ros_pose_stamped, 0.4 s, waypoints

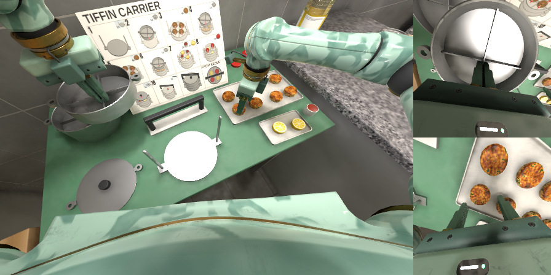R 488 -165 50, 0 0 -100, 85 -52 0, 66. L 432 242 173, 0 0 -100, 38 -92 0, 3. Base. Camera 158 -5 436, 46 -4 -89, -8 -100 0
right_pose: {position: {x: 0.4876, y: -0.1652, z: 0.0502}, orientation: {x: 0.873, y: 0.487, z: 0.001, w: 0.001}}
right_gripper: {position: 0.0665}
left_pose: {position: {x: 0.4324, y: 0.2423, z: 0.1726}, orientation: {x: 0.981, y: 0.195, z: 0.001, w: 0.000}}
left_gripper: {position: 0.0026}
base: {forward: 0.0000, left: 0.0000, turn_left: 0.000}

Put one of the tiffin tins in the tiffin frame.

right_pose: {position: {x: 0.4875, y: -0.1654, z: 0.0502}, orientation: {x: 0.873, y: 0.487, z: 0.001, w: 0.001}}
left_pose: {position: {x: 0.3963, y: 0.0902, z: 0.1961}, orientation: {x: 0.980, y: 0.199, z: -0.001, w: 0.004}}
left_gripper: {position: 0.0000}
